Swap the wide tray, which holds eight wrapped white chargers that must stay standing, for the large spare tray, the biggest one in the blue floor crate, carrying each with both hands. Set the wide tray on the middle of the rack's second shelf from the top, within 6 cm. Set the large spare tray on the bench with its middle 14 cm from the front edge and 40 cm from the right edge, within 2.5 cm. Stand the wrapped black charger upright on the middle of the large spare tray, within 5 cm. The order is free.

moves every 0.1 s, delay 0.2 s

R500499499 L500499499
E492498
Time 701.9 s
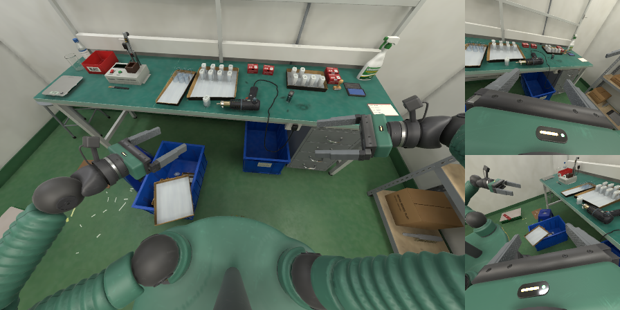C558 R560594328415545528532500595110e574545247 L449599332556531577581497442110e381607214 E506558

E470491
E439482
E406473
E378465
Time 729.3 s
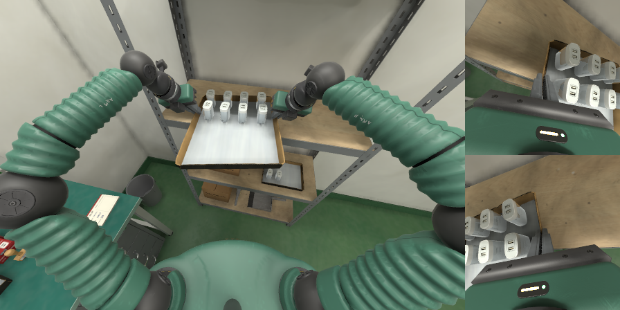C552 R538595377489580559598518494003e578551265 L463595384529581551596474487005e414559280 E500552

B554508459
B546507464
B536506472
B523504483
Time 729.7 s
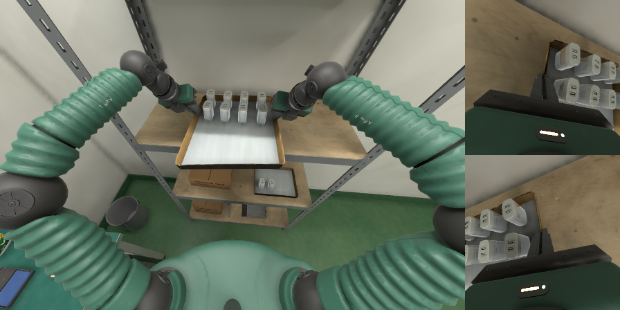C552 R538595376489580559598518494003e578551264 L463595383529581550596474487005e414559279 E500552

B509502493
hold
hold
hold
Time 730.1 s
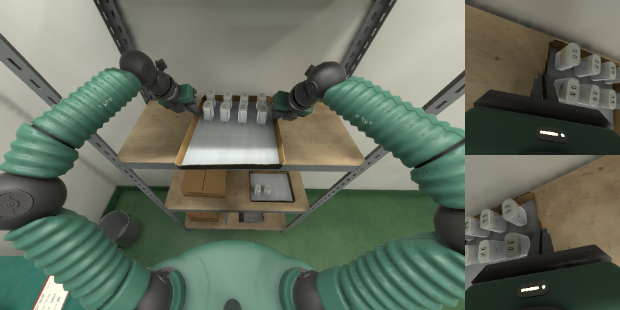C552 R538595375489580559598518494003e578551263 L463596383529582550596474487005e413559277 E500552

hold
hold
hold
hold
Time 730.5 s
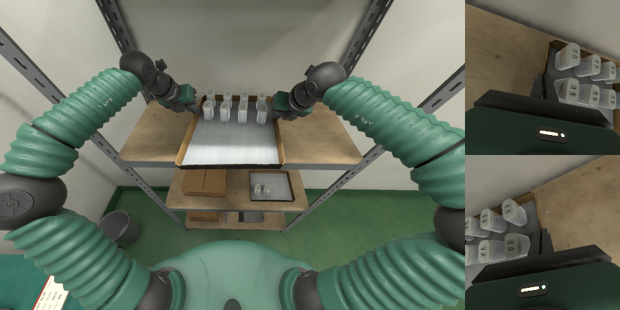C552 R538594376489580560598518494003e577551265 L463595383529581551596474487005e413559280 E500552

R501498500500500500500 L501499500500500500500
R503501504 L503501505
R505505510 L505505511500501501500
R507507515 L507507515
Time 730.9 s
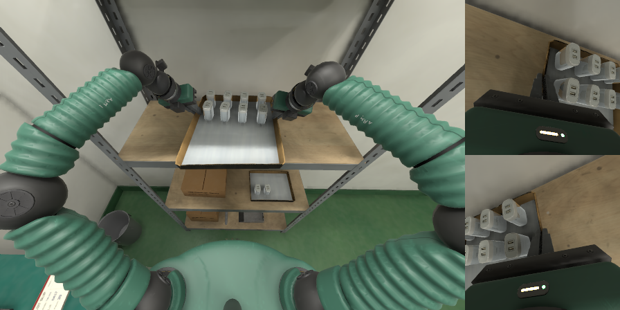C552 R538595376489580559598518494003e578551265 L463595384529581551596474487005e413560280 E500552

R509509519 L509509520
R510511522 L510511523
R509512521 L510512522
R508511518 L508512518
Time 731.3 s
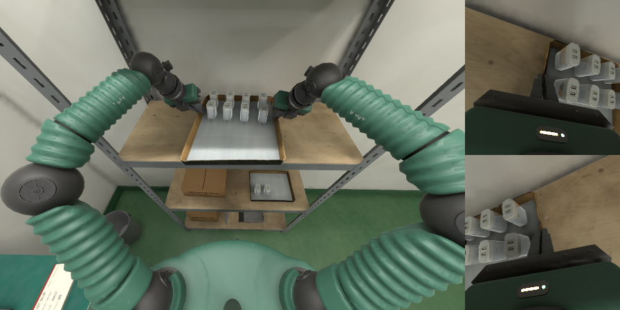C552 R541598383489580559598519493003e579554271 L466599390530582550595473487005e416563287 E500552

R505509511501500499500 L506510511
R503507505 L503508506
R501505501 L501505501
R500503499 L500503499
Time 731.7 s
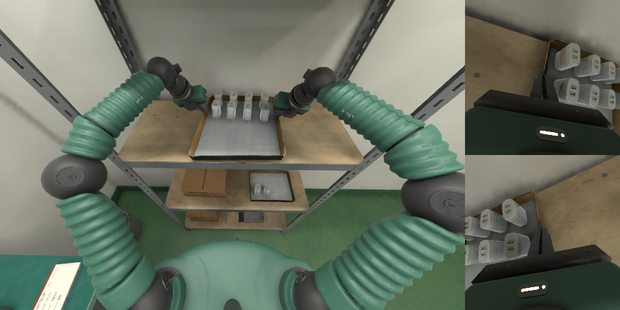C552 R544604391489580559598519493003e580558277 L469605398530582550595473487005e419567294 E500552

R500502498 L500502498
R499501498500500500519 L500501498501500501516
hold
R500499498500500499500
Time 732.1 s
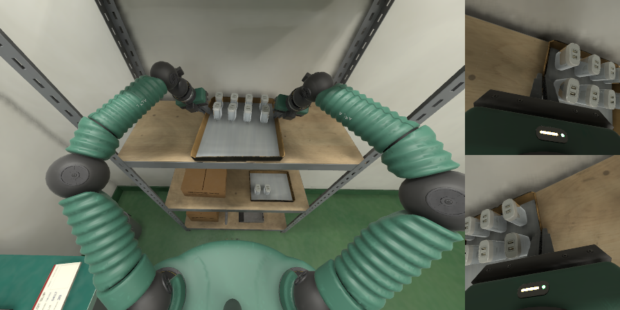C552 R545607392489580559598519493003e581559278 L470607400530581550595473487005e419568295 E500552

hold
hold
L499499499
hold
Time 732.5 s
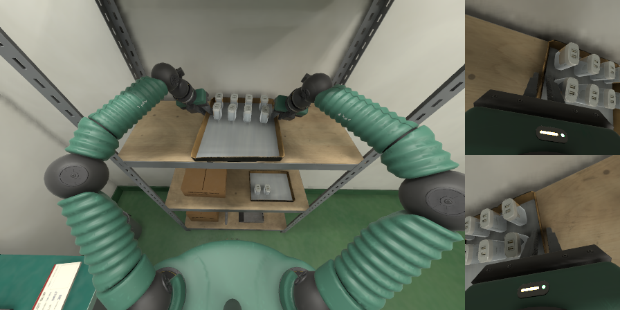C552 R545607392489580559598518493022e580559279 L470607400529581551596474487021e419568295 E500552

hold
hold
R499498499
L499499498
R499498498
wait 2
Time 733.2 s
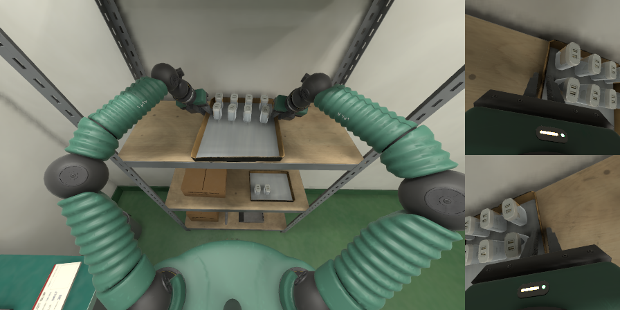C552 R544607392490580559598518493022e580559279 L469608400529581551596474487021e419568295 E500552

hold
R500496497 L499496497
R500492494 L497492495
R501486489 L495486491
R502482485 L494481487
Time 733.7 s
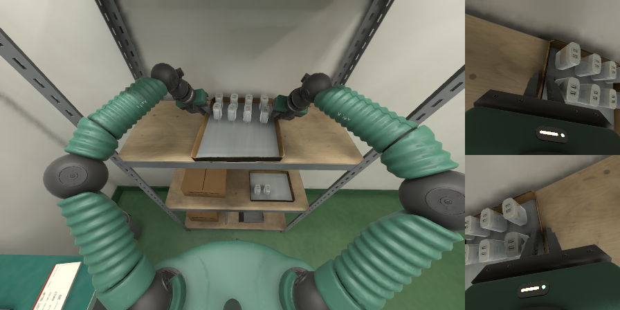C552 R544607392490580559598518493022e580559278 L469607399529581551596474487021e419568294 E500552

R503478481 L492477483
R503477478 L491476479500500500503
R502480474499499500500 L489479473499499501500
R500484469498499500503 L489483466499498502500
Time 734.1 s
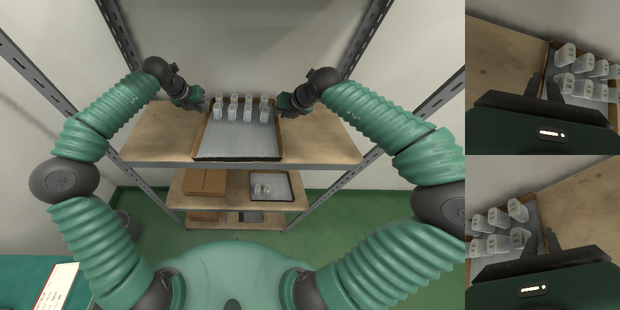C552 R545600386490580560598518493022e580556273 L467601395529581551596474487021e417565290 E500552

R499488464497498499500 L488488458499498502500
R498492460497498499500 L488492452499497503500
R497494458497497499500 L487494450498497504500e488487458
R498495458497497499500 L488495449498497504500e487492460
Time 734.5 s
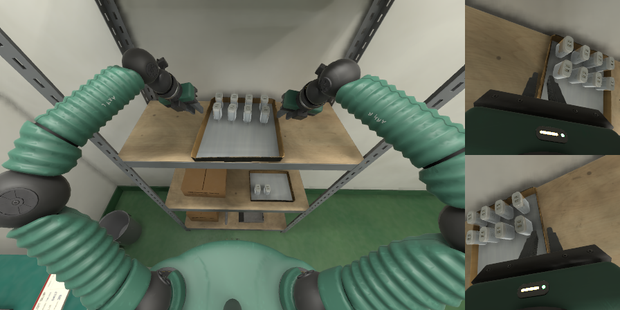C552 R545594374489581558598517494025e581552263 L462594382526582551597476489024e414558277 E500552

R498495459496497499500 L487495449498496503500
R497496459496498499500 L487495450498496504500
R497495462497498499500e508504480 L489495454498497504500
R498496467497498499500e507504483 L491496460498498503500
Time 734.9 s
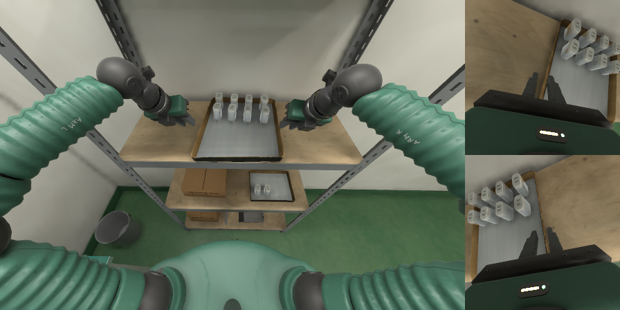C552 R545592360489583555599516497025e584552251 L458593364520584551598481494024e409553259 E500552

R499497477497498499500e505503490 L493497471498498502500
R499498486e504502495 L495498482
R500499493e502501498 L497499492
Re501500499
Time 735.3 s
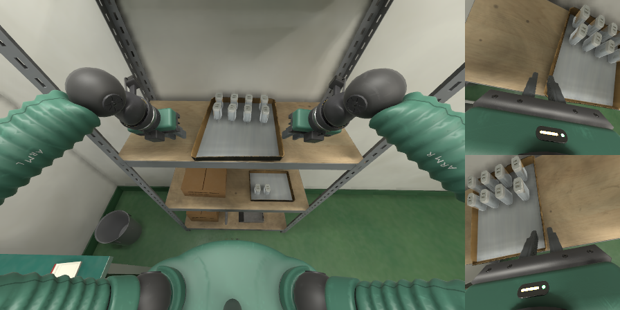C552 R543591346489585552599514499025e587553244 L453591347513585551599486498024e405554247 E500552

L500498498500500500500
hold
hold
B499500503
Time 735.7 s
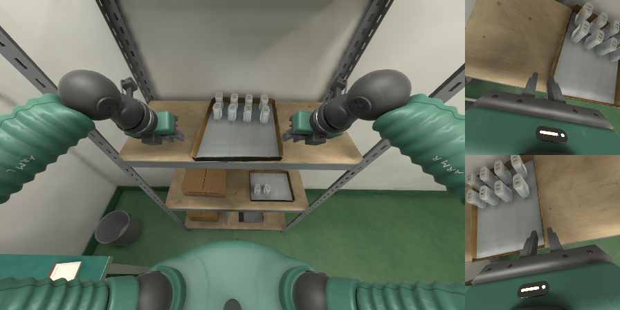C552 R543591343488586550599514500025e588553243 L452591344512586550599486499024e405554245 E500552

B494500512
B488501525
B483501538
B478500550
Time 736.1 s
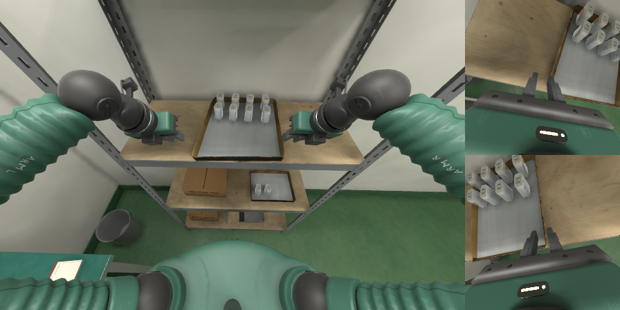C552 R543591343488586550599514500025e588553243 L452591343512586550599486499024e404554245 E500552

B473500559
B470500566
B468500571
B467500574
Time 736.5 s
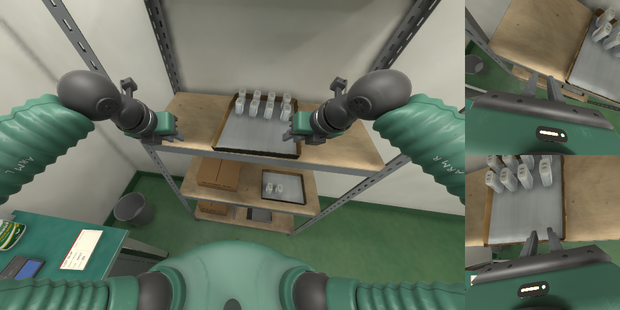C552 R543591343488586550599514500025e588553243 L452591343512586550599486499024e405554245 E500552

B467500574
B468500571
B471500566
B474500558
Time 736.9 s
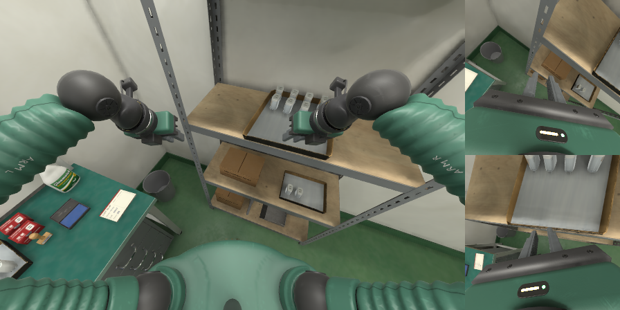C552 R543591343489586550599514500025e588553244 L452591343513585550599486499024e404554241 E500552

B478500548
B483500537
B489500525
B495500512
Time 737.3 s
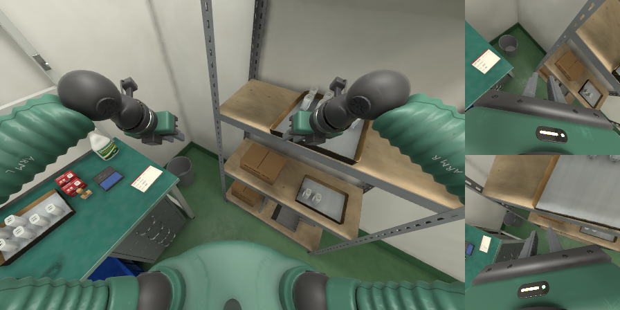C552 R544591344489586550599513499025e588553244 L453591344513585550599486499024e405554246 E500552

B498502507
B497505515
B493508528
B489511541
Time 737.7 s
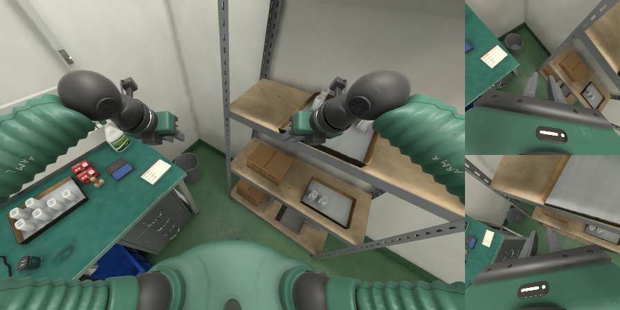C552 R543591344489586550599514500025e588553244 L452591344513585550599486499024e404554246 E500552

B486514552
B484517561
B482518567
B480519572
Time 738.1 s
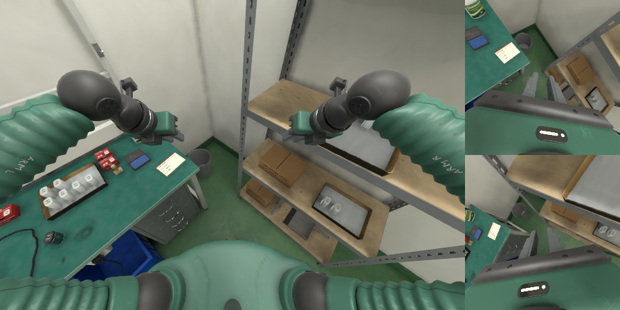C552 R543591343488586550599514500025e587553243 L452591343512586550599486499024e403554245 E500552

B479520575
B480520574
B481518571
B482517566
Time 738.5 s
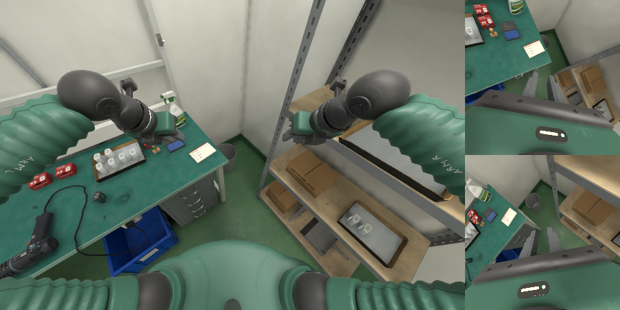C552 R543591343488586550599514500025e588553243 L452591343513586550599486499024e404554245 E500552

B484516559
B487513549
B490510538
B493507525
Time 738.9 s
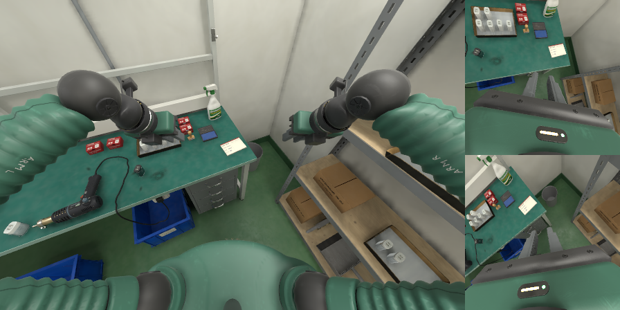C552 R544591343489586550599513499025e589553243 L453591344513585550599486499024e405554245 E500552

B497504512
B499502507
B500505514
B500510527
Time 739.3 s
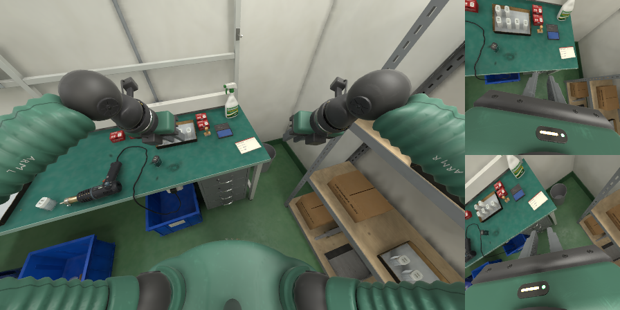C552 R544591343489586550599513499025e589553244 L453591344513585550599486499024e406554246 E500552

B500515540
B499520551
B498523560
B498525567
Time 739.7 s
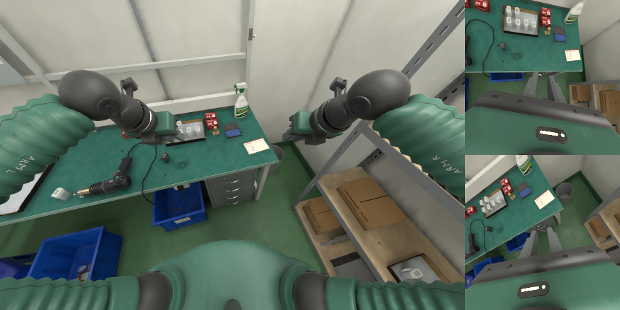C552 R543591343488586550599514500025e586553243 L452591344512586550599487499024e402554245 E500552

B498527572
B498527574
B498527574
B498526571
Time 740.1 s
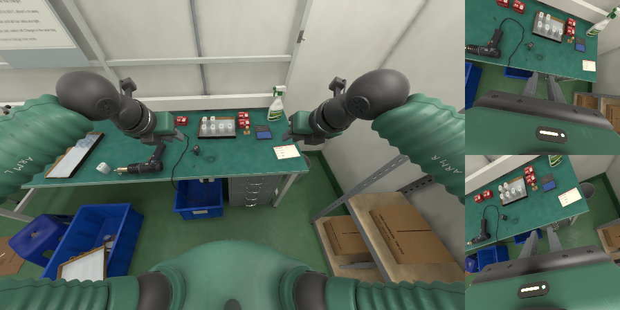C552 R543591343488586550599514500025e587553243 L452591343513586550599486499024e404554245 E500552

B498524566
B498522558
B499518549
B499514538
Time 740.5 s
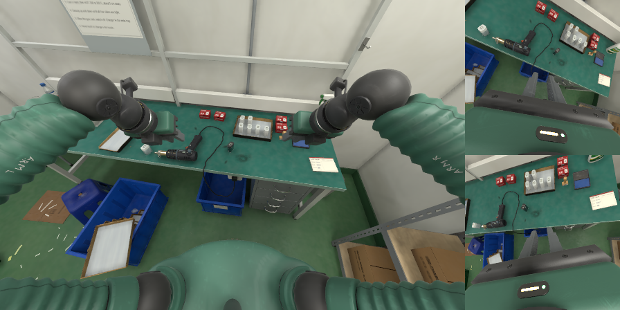C552 R544591343489586550599513500025e588553243 L453591343513586550599486499024e405554245 E500552

R503499499 B499509526
B500505512
B501502507
B503504514
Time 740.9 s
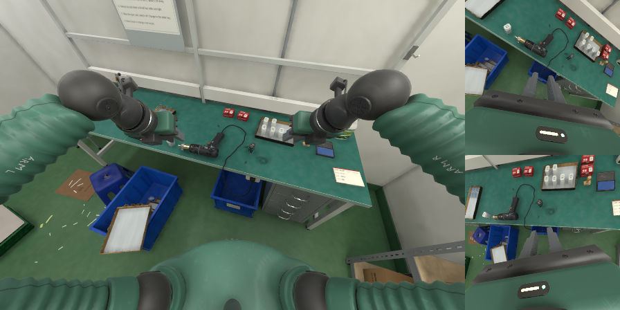C552 R544591343489586550599513499025e589553243 L453591343513585550599486499024e406554245 E500552

B506508527
B509512540
B511515551
B513518560
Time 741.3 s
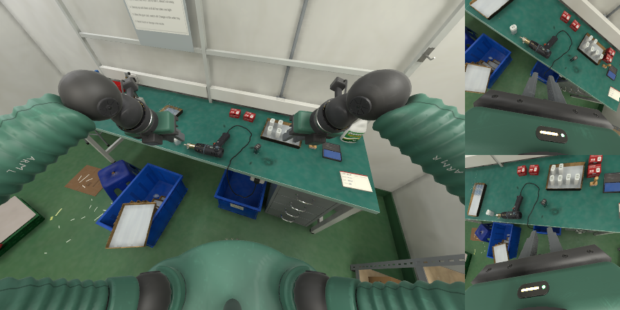C552 R543591344488586550599514500025e586553244 L452590344512586550599487499024e403554246 E500552

B514520567
B515521572
B515521575
B515521574
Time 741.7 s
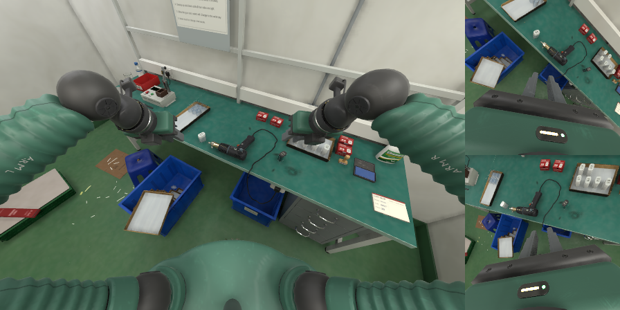C552 R543591343488586550599514500025e587553243 L452591344512586550599486499024e404554245 E500552

B514520571
B513519566
B512517558
B510514548
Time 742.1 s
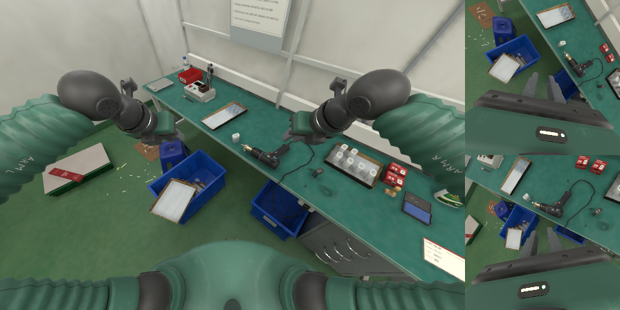C552 R543591343488586550599514500025e588553243 L452591343513586550599486499024e404554245 E500552

B508510537
B505506524
B502503511
B502501508
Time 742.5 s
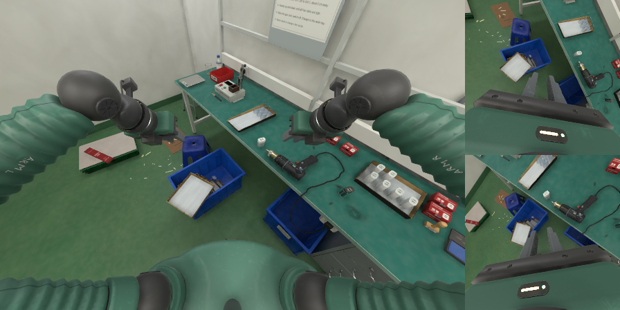C552 R544591343489586550599513499025e589553243 L453591343513586550599486499024e406554245 E500552

B506502516
B511503529
B515505541
B519506552
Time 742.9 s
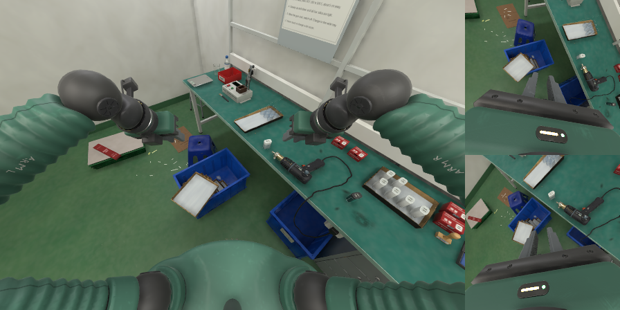C552 R543591344488585551599514500025e588553244 L453590344512585550599486499024e404554246 E500552

B522508562
B524508569
B525509572
B526509574
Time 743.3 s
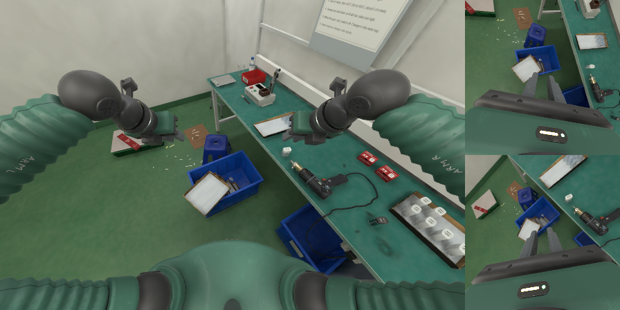C552 R543591343488586550599514500025e586553247 L452591344512586550599486499024e403554244 E500552

B526509573
B524508569
B522507563
B519506555
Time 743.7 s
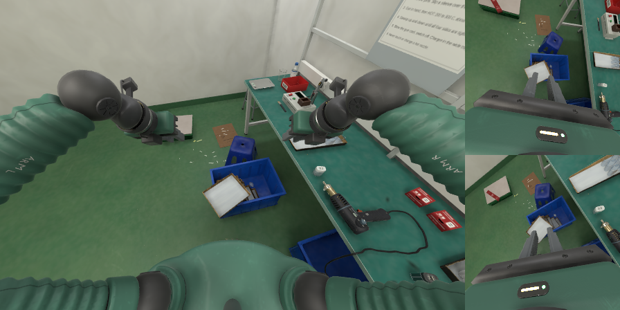C552 R543591343488586550599514500025e587553243 L452591344512586550599486499024e404554245 E500552

B516505545
B511504533
B507502519
hold
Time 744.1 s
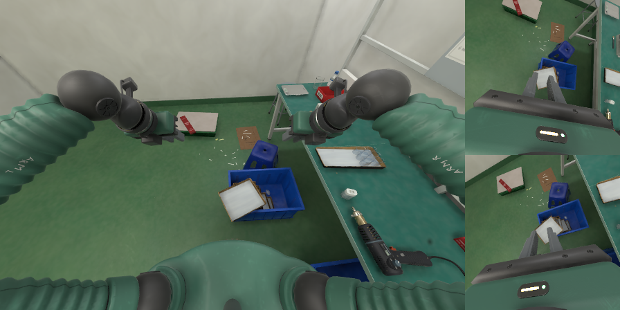C552 R543591343489586550599514499025e588553245 L452591343513586550599486499024e404554244 E500552

hold
B500500500
R501501499 L501500499
R500505500e499506501 L500505500e500506500
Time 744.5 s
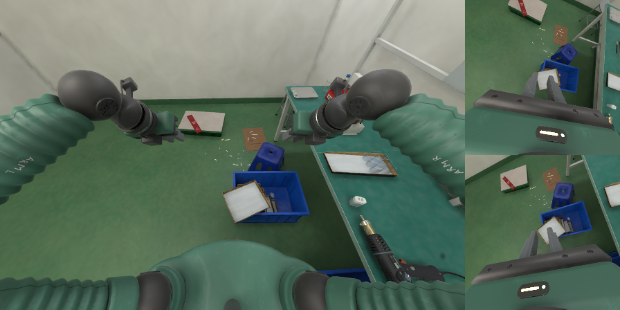C552 R543591343489586550599513500025e588553243 L453591343513586550599486499024e405554245 E500552

R499510500e499512501 L499511500e500512500
R500515499e499518501 L500515498e500518500
R500519498e500521500 L500519498e499521500
R500524498e501523499 L500524499e499523500
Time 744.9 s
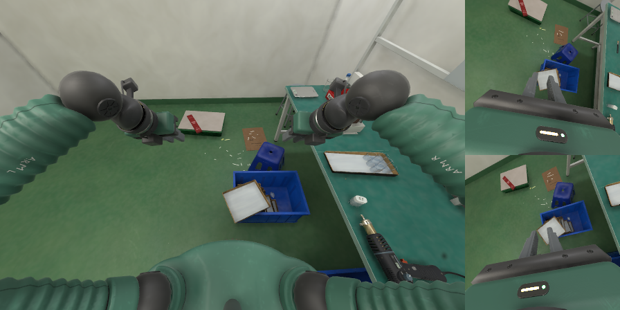C552 R543591343488586550599514500025e588553243 L452591344512586550599486499024e405554245 E500552

R500525499e501523500 L500525499e499523499
R500524499e501522500 L500524499e499523499
R500521498e500522500 L500521499e499522500
R500520498e500522500 L500520498e500522500
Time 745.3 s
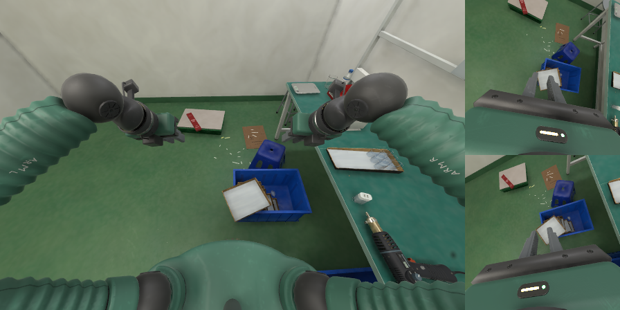C552 R543592343488586550599514500025e588554243 L452592344512586550599486499024e404554245 E500552

R500520499e500522500 L500520498e500522500
R500519499e500521501 L500519499e500522500
R500520499e500521500 L500520499e500521500
R500519499e500521500 L500519499e500521500
